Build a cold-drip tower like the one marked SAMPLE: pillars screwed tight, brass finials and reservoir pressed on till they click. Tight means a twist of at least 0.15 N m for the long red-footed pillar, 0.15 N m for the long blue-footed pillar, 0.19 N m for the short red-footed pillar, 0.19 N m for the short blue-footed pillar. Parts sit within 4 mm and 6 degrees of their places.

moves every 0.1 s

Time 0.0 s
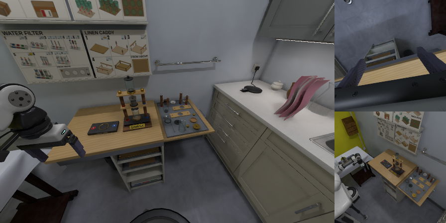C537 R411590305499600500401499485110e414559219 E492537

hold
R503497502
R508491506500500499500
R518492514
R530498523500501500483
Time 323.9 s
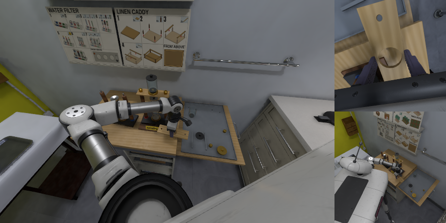C547 R509648346500600500472500404058e428574309 E479547

hold
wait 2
R491494500
R481487501
R468479503
R458473505
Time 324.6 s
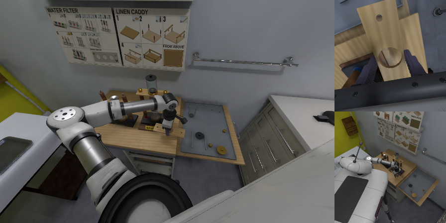C547 R501643346500600500472500404058e423571303 E479547

R449469507500499500500
R445468508
R443467509500498500500
R444467511
R444467513500498501500
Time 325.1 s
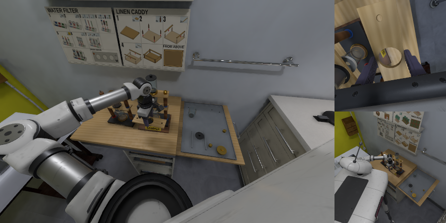C547 R471626351501600500475501403058e412563282 E479547

R445466514
R446466516500499500500
R446468518500498500500
R445470520
R445471522500499501500
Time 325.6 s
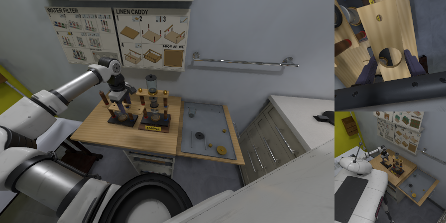C547 R441608360501600500477500403058e410557275 E479547

R448474522500499501500
R453478520
R464484516
R476490511
R488495506
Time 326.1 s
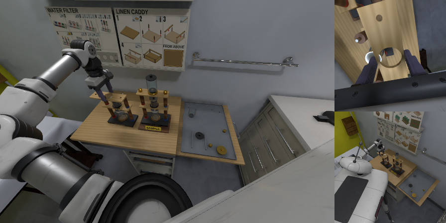C547 R419597369501600500478500402058e413554281 E479547

hold
hold
hold
R499501510
R498502521
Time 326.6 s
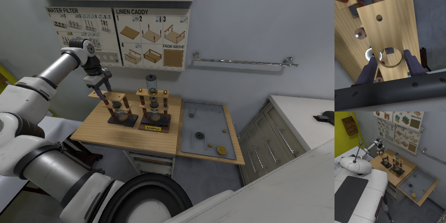C547 R418596371500600500478500402058e414554283 E479547

R497503529
R497504531501500501500
R497506525
R497509518
R498510509500500501500
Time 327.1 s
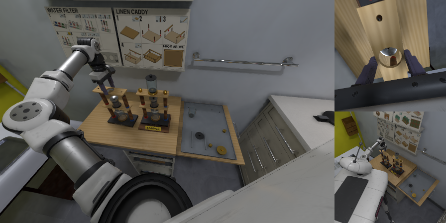C547 R417599385500600500478500402058e421556296 E479547

R500509503
R500508500
R500508500
R500509500
R500509500
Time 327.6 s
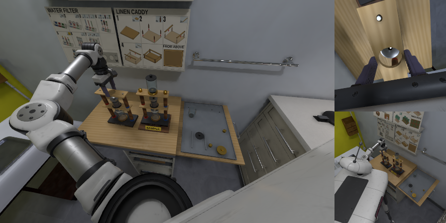C547 R417604386499600500478500402058e421558296 E479547

hold
hold
R500501500500500500515
hold
hold
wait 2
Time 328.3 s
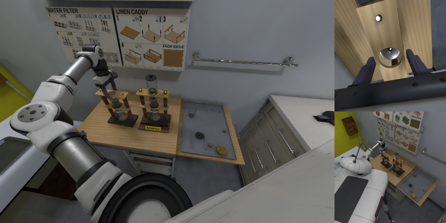C547 R417606386499600500478500402073e420559296 E479547

hold
R500498500
R500491500
R501484499
R508483494
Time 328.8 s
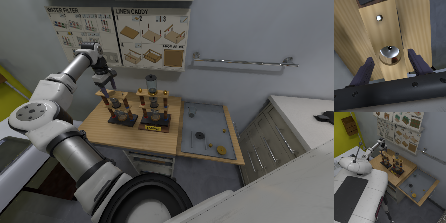C547 R417602385499600500478500402073e421557296 E479547

R517486488500500500496
R531489479500500499500
R544492471500501498495
R552495466499502497495
R556498464499503496500
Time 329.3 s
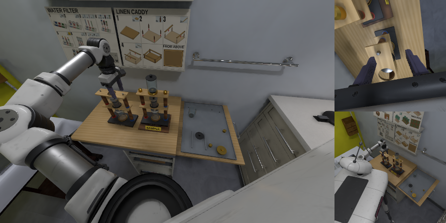C547 R435597373501600500477500403064e416553286 E479547

R558503464498504495495
R559507465498504495500
R559513467498504495495
R559519469498504494500
R558524472498504494495
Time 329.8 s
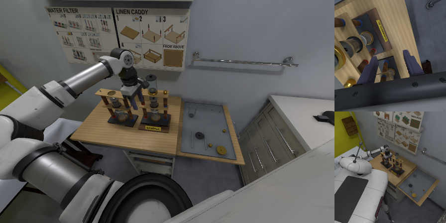C547 R466602355509600498470500405054e413555281 E479547

R558528475498504494500
R559531479497505494495
R559532482497505494500
R560531484498504494496
R561529486498504494500
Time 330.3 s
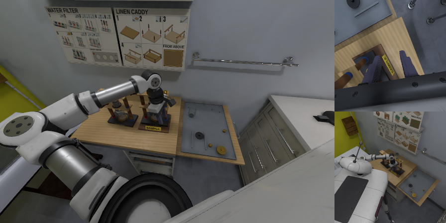C547 R498618343518598493462500407040e417563292 E479547

R561528489497505494500
R562528491498505494500
R562528493498504495500
R562528494498504495500
R561529495498504495500
